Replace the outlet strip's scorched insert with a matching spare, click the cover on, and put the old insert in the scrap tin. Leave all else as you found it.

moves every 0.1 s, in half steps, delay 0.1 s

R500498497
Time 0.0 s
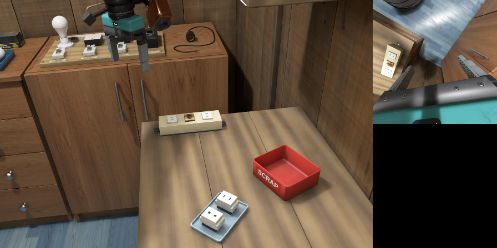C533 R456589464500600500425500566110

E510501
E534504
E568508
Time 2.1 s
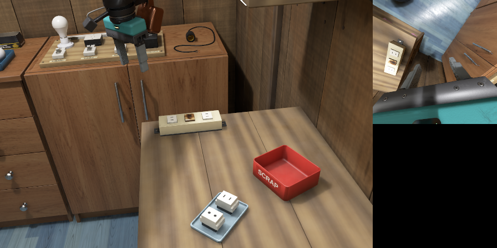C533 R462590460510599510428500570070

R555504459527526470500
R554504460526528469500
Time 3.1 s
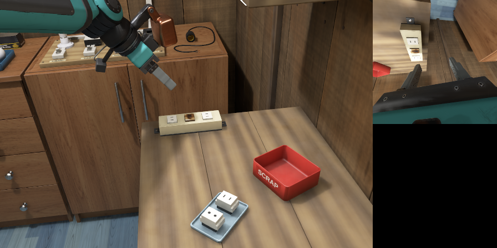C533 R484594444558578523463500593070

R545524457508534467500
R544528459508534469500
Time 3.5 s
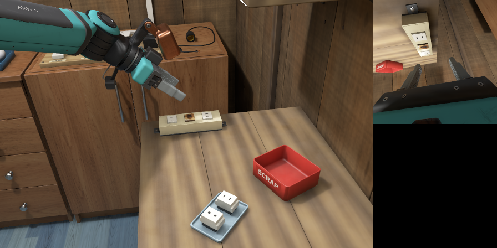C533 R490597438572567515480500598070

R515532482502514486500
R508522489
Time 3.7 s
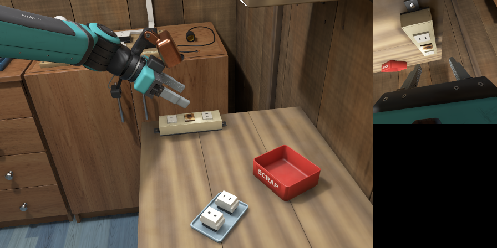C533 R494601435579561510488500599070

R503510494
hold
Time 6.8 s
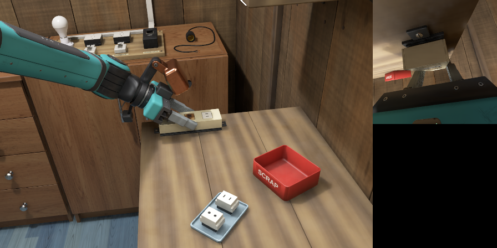C533 R497614433580560507491501600049

R499436488
R502436474
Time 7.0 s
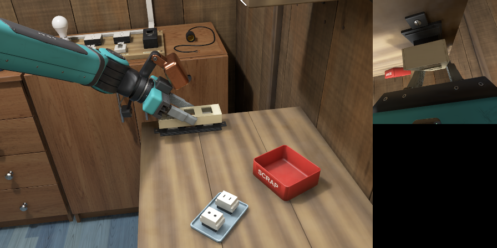C533 R497610433580560507491501600049

R505452444
R508480416
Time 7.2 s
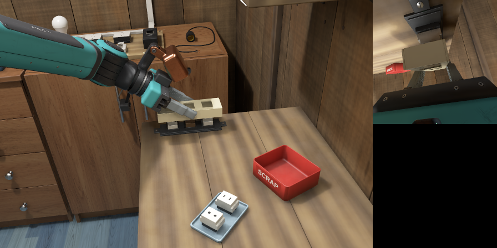C533 R497605431580560507491501600049

R509520400
R507552402
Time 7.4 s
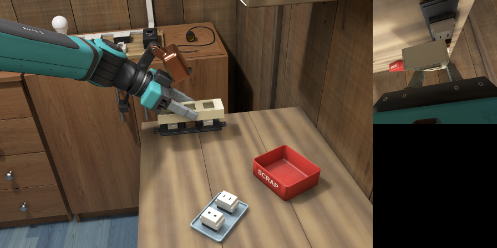C533 R498604424580560507491500600049

R505568428
R502566456
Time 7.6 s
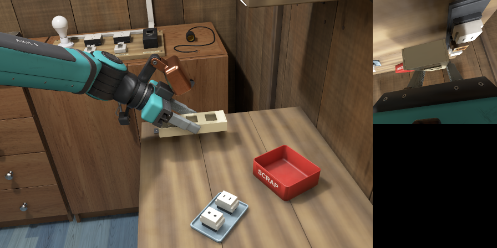C533 R499609416580559507491500600049

R500548480500500500500
R499532492
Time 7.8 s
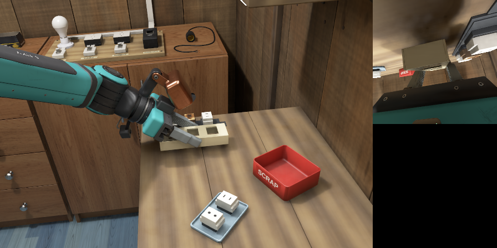C533 R499615412580559507491500600049

hold
R498506498500500500515
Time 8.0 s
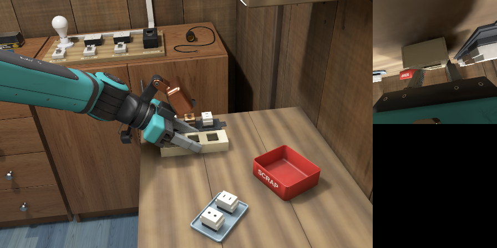C533 R499617412581559508490500600049

hold
hold
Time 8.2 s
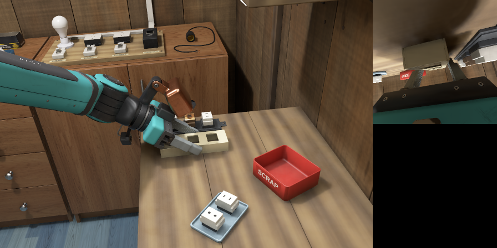C533 R499617412580559508490500600064

hold
hold
hold
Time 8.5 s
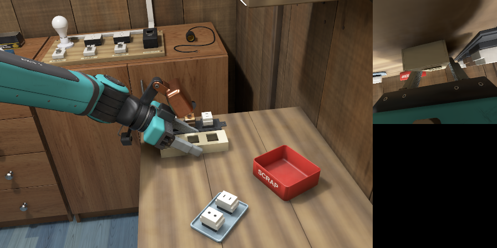C533 R499617412580559507490500600064

R500478498
R498456502
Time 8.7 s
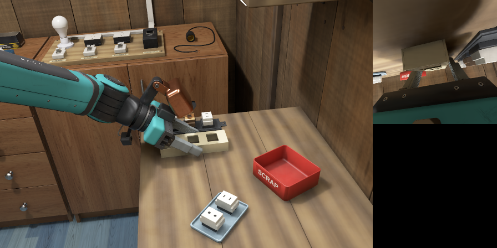C533 R499617412580559507490500600064

R494430518
R486418539500500500489
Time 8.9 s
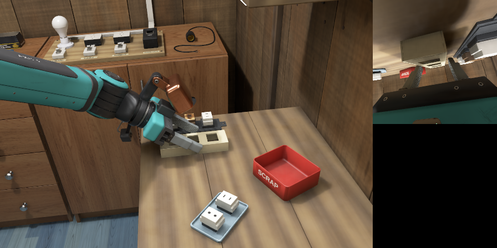C533 R499612413580559507491500600064

R479426570
R473446592
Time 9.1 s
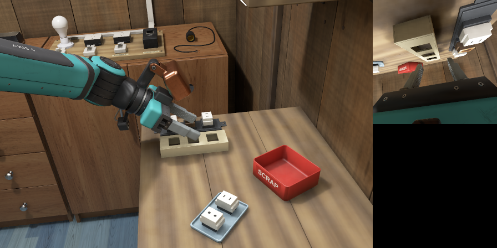C533 R498607416580559507491500600053

R473472594
R476494580
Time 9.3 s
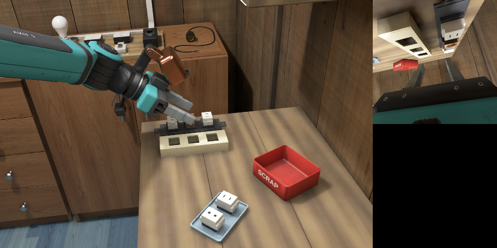C533 R496603424580559507491501600053

R483506551
R491510527502498500500
